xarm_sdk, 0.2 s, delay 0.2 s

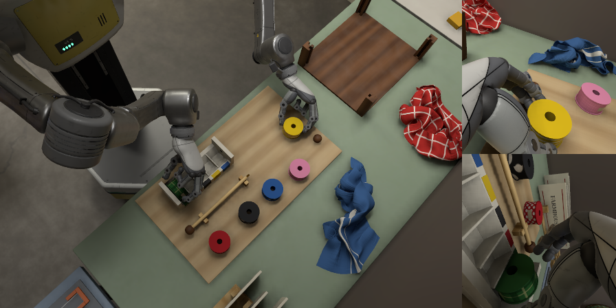R 550 -71 85, 3 -72 -70, 100 -1 5, 69, tips 11 6 134, 26 92 136, 8 91 136, -11 45 63. L 634 318 39, 38 -66 -65, -87 -49 0, 53, tips 13 -15 134, 26 -85 135, 7 -83 135, -11 -46 60. Base. Camera 849 -164 1093, -25 24 -94, 69 72 0
right.set_servo_cartesian([549.5, -70.8, 85.2, 176.1, 45.8, 86.9])
right.set_gripper_position(566)
right.move_thumb(11.3, 6.4, 134.2)
right.move_index(26.0, 92.3, 135.7)
right.move_middle(7.5, 91.1, 135.6)
right.move_ring(-10.9, 45.0, 62.9)
left.set_servo_cartesian([634.5, 317.9, 38.6, 180.0, -49.6, -60.3])
left.set_gripper_position(437)
left.move_thumb(12.7, -14.6, 133.7)
left.move_index(25.6, -84.7, 135.3)
left.move_middle(6.9, -83.4, 135.0)
left.move_ring(-10.7, -46.2, 60.1)
base.move(0.0, 0.0, 0.0)

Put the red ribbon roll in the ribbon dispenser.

right.set_servo_cartesian([573.1, -75.1, 109.6, 179.5, 29.7, 91.0])
right.set_gripper_position(637)
right.move_thumb(11.1, 4.1, 134.2)
right.move_index(26.0, 97.9, 135.7)
right.move_middle(7.0, 97.6, 135.5)
right.move_ring(-10.9, 43.4, 70.5)
left.set_servo_cartesian([627.1, 288.7, 71.2, 184.3, -36.3, -66.6])
left.set_gripper_position(315)
left.move_thumb(12.7, -30.5, 131.7)
left.move_index(24.8, -76.3, 134.4)
left.move_middle(6.8, -76.1, 133.3)
left.move_ring(-10.7, -45.4, 60.7)
